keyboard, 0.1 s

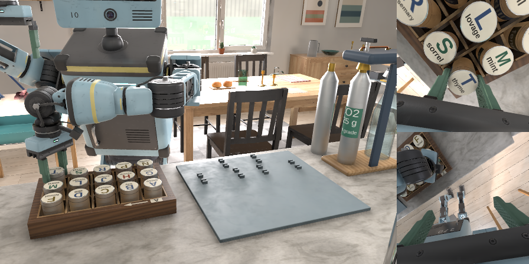R -495 116 895, 0 100 0, -100 0 3, 110. L -389 431 799, 0 100 0, -45 0 -89, 46. Base. Camera 505, 0 35 94, 100 -1 0

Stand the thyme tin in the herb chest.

L> f4 x8
